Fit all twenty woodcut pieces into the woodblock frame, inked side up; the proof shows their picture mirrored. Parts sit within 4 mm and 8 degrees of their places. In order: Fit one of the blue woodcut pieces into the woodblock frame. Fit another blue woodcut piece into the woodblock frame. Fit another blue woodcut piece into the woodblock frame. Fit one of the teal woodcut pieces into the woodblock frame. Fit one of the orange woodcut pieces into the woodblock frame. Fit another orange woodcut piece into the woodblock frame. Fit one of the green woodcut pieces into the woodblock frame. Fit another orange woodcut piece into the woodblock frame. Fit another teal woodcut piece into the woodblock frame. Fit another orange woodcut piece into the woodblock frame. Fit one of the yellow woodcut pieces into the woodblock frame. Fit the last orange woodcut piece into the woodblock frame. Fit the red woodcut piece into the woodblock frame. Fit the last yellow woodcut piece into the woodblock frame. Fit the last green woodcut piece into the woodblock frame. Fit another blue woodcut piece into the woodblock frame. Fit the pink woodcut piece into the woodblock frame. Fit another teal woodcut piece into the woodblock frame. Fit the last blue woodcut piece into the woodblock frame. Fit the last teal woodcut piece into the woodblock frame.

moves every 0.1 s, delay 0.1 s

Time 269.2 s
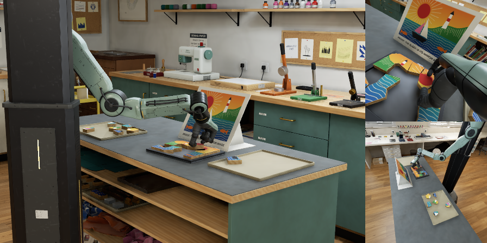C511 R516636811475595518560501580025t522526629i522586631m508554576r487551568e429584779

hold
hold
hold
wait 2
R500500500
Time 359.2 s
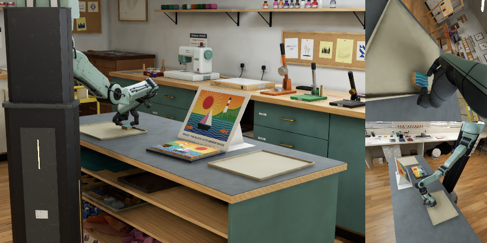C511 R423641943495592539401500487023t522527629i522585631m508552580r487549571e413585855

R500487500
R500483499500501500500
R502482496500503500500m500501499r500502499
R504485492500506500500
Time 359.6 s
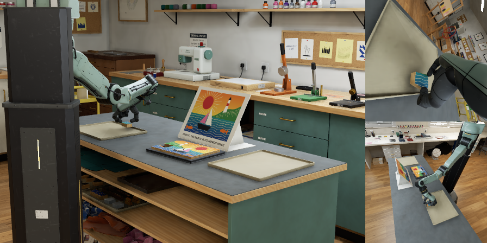C511 R423636943495592539401500487024t522527629i522585631m508553577r487550569e413586854

R507488486500510500500
R509491479500515500500
R511494474500519500500
R513496470499521500500
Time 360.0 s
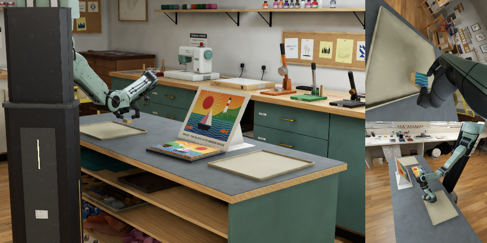C511 R426631937502592539400500503024t522527629i522585631m508554576r487552568e412595847

R514498468500523501500
R516500465500526501500
R517501461500528500500
R518500459500529500500
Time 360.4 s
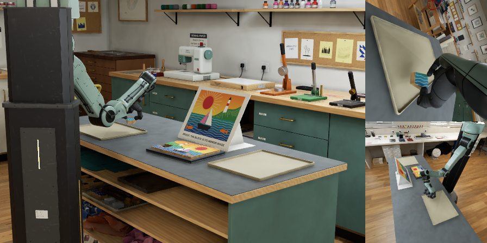C511 R433629923515592536407500538024t522527629i522585631m508554576r487552568e408608831

R519500459500530500500
R519501459499531500500
R519501459499531500500
R520501460499531499500
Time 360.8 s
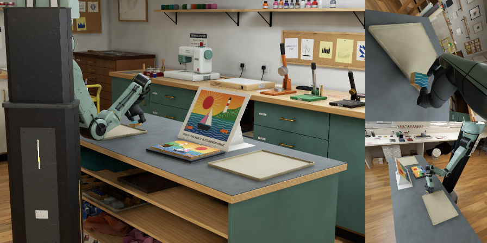C511 R442629904529592526434499575024t522527629i522585631m508554576r487552568e400619814

R520500460500531499500
R520500459500530499500
R521501459499530500500
R521501460499531500500
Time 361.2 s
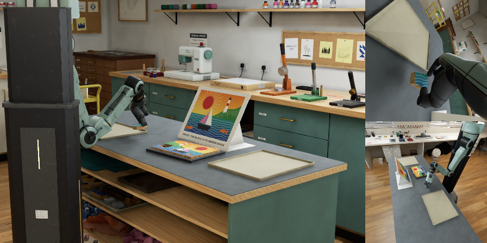C511 R451629885537592511475499597024t522527629i522585631m508554576r487552568e392624802

R521501460499531499500
R521500460498531499500
R522500460498531499500
R523501459499531499500
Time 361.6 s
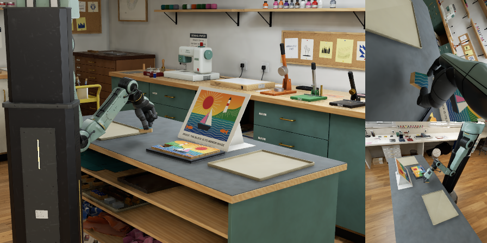C511 R460629867537592492522499598024t522527629i522585631m508554576r487552568e386626795

R523501459499531499500
R522500459499531500500
R522501459498531500500
R523503460498531499500
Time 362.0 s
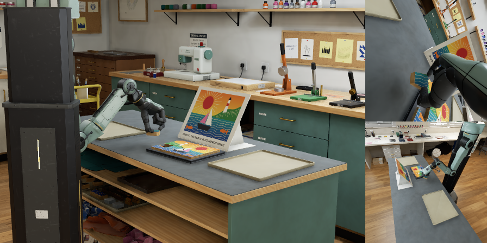C511 R470629848529593476564499577024t522527629i522585631m508554576r487552568e384627792

R523505460498530499500
R520508466498526500500
R515510473499520500500
R510510483499513499500
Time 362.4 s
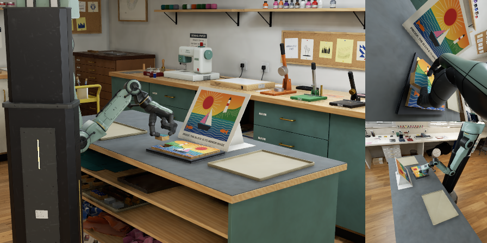C511 R479631830516592465591500542024t522527629i522585631m508554576r487552568e387626793

R507508490498508500500
R503505495499504500500
hold
R500500500
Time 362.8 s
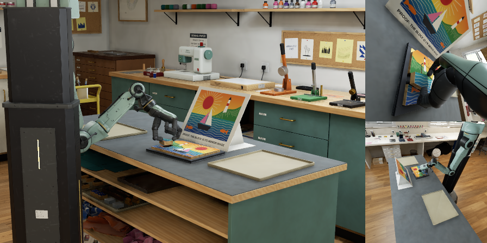C511 R482635825511592463596500528024t522527629i522585631m508554576r487552568e388626793

hold
hold
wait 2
R499500500502499498500
R499500500505499495500
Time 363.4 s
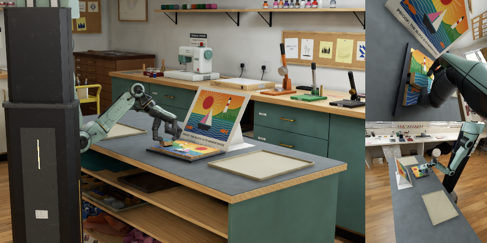C511 R482635825511592463596500528024t522527629i522585631m508554576r487552568e387626793

R498500500507499492500
R497501500506499491500
R498502500504500493500
R499503500
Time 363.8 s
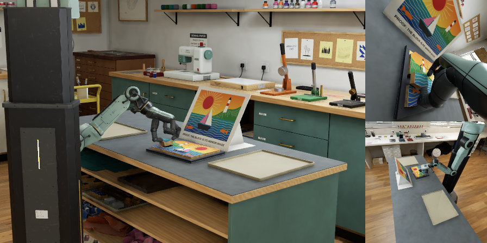C511 R482635825521593471595488529024t522527629i522585631m508554576r487552568e380627788

R500503500t499508497
R500503500
hold
R499500498
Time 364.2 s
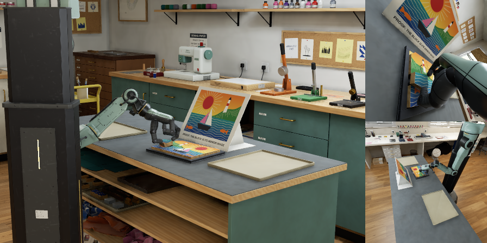C511 R482636825524593472595485529024t522527629i522585631m508554576r487552568e378628786

R498500498
R498500498
R498500498
hold
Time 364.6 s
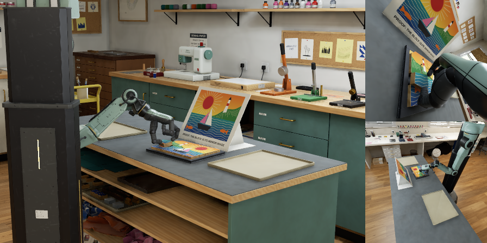C511 R481636825524593472595485529024t521527629i522586631m508554576r487552568e377628786

hold
hold
R500500500499500502500
R501501501498500505500
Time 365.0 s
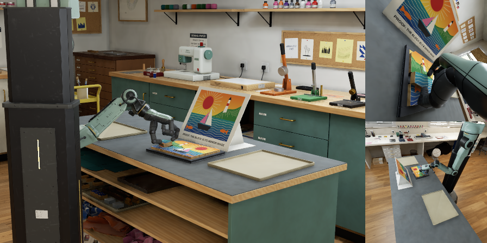C511 R481636824523593472595485529023t521527628i522586631m508554576r487552568e377628786

R502502501497500506500
R502502501496500507500
R502501501497500507500
R502501501498500506500
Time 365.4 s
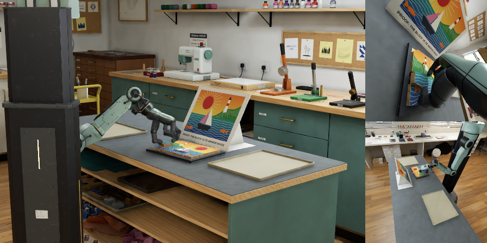C511 R481637825514593467595495529023t521527628i522586631m508554576r487552568e382627789

hold
R501501500499500501500
hold
R501501499
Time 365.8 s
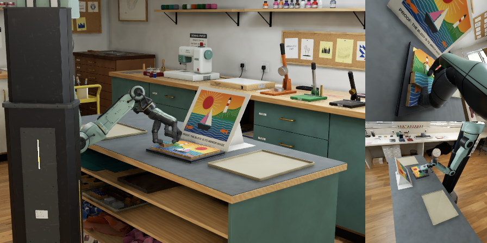C511 R482638825510593466596500529023t521527628i522586631m508554576r487552568e386627791

Rt501507499
hold
hold
Rt501506498r500500499
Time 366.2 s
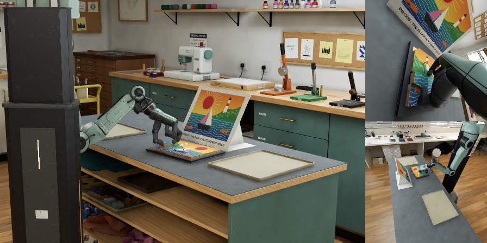C511 R482638824510593465596500529024t522527629i522585631m508554576r487552568e386626791

R500501500t501504498i501495498
R500503500t501503499i501496499r500499500
R500503500m500499501r500499502
R500502500m500499502
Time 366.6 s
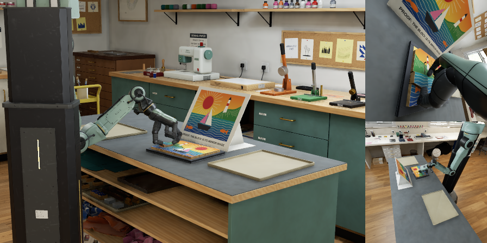C511 R482639824510593465596500529024t522527629i523585631m508554576r487551567e386627791

R500502501
hold
hold
hold
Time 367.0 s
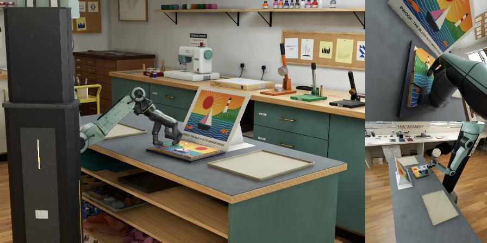C511 R482640825510593465596500529023t522527629i523585631m508553578r487551569e385627791

hold
Rt500503499i500497499r500500501
Rt500501500i500499500r500500501
Rt500499500i500501500r500500499
Rr500500499
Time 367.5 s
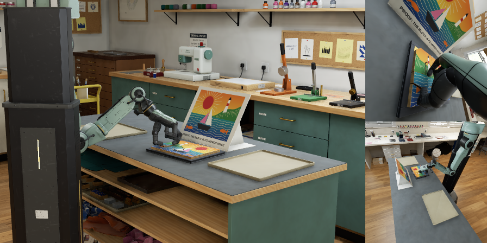C511 R482640825511593465596500529023t522527629i522585631m508553578r487551570e385627791

Rt500498500i500502500
Rt500497500i500504500m500499504r500499504
Rt499497500i499504500m500500507r500499506
Rm500500507r500498508
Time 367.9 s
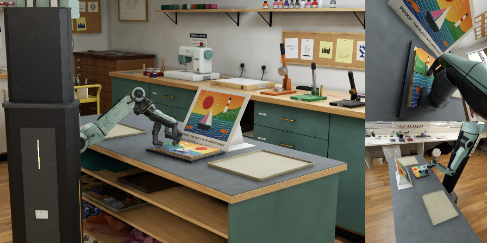C511 R482640825511593465596500529026t522525629i522587631m508553579r487551570e385627791

Rm500500507r500499506
Rr500499505
Rm500500503
R500496500
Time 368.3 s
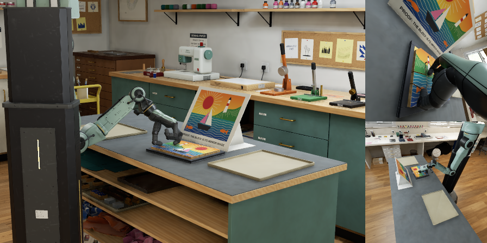C511 R482640825511593465596500529029t521523629i522590631m508552588r487549578e385627791

R500492500m500500501
R500490500
R499490500
hold
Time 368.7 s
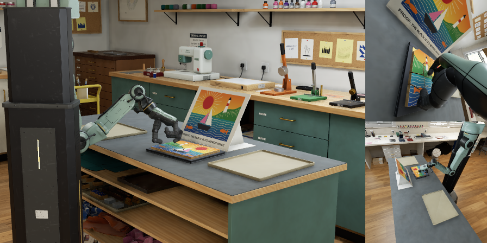C511 R482637825511593466596500529029t521523629i522590631m508552589r487549580e387626792

R500498500
hold
hold
hold
R504493496502500501500t500498503i500502503
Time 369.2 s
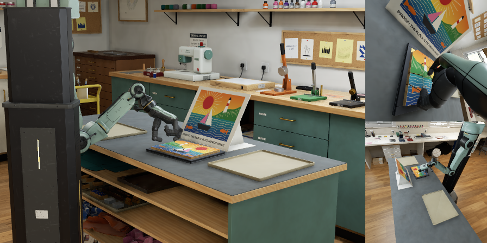C511 R482635825511593465596500529029t521523629i522590631m508552589r487549580e387626792

R509486491503501503500t497494509i498505509
R517486483506502505500t497492514i498508513
R525490475508502508500t499492514i499509515
R531493469510503510500t501492511i500506510
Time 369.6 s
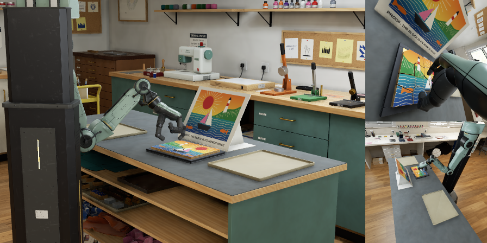C511 R487631819504596472596504528040t519516641i520598642m508552589r487549580e393625793

R534495466511504510500t503495506i500503505
R536496463512504511500i500501501
R539495459513504512500
R541493457514505512500t501499500
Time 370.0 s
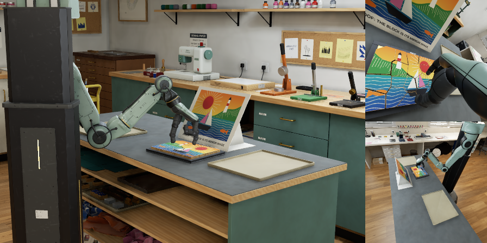C511 R502629805486598489596516525049t521510649i520603650m508552589r487549580e412620790

R539491459513505511500t498499499
R536490462512504511500
R532491467511504509500t498500500
R528492471510504508500
